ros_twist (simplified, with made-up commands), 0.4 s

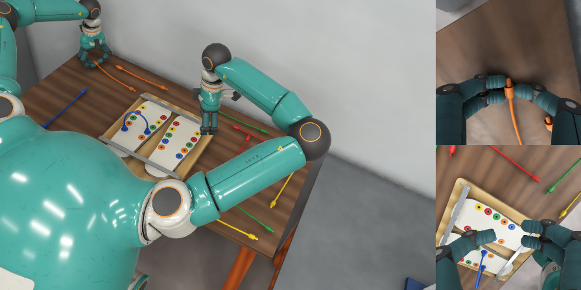R 432 -149 943, -1 -1 -100, -82 -57 2, 32, tips 0 -25 130, 12 24 131, -12 24 131. L 613 383 780, -1 0 -100, 88 -47 -1, 8, tips 0 15 130, 12 -10 131, -12 -10 131. Base. Camera -280 -398 1752, 62 17 -76, 43 -89 15

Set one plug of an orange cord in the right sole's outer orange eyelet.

right_twist: {linear: {x: 0.000, y: 0.000, z: 0.000}, angular: {x: 0.00, y: 0.00, z: 0.00}}
right_gripper: {position: 0.032}
right_thumb: {thumb_x: 0.000, thumb_y: 0.000, thumb_z: 0.000}
right_index: {index_x: 0.000, index_y: 0.000, index_z: 0.000}
right_middle: {middle_x: 0.000, middle_y: 0.000, middle_z: 0.000}
left_twist: {linear: {x: 0.000, y: 0.000, z: 0.000}, angular: {x: 0.00, y: 0.00, z: 0.00}}
left_gripper: {position: 0.000}
left_thumb: {thumb_x: 0.000, thumb_y: -0.008, thumb_z: -0.009}
left_index: {index_x: 0.000, index_y: 0.005, index_z: -0.006}
left_middle: {middle_x: 0.000, middle_y: 0.002, middle_z: -0.006}
cmd_vel: {linear: {x: 0.000, y: 0.000}, angular: {z: 0.000}}
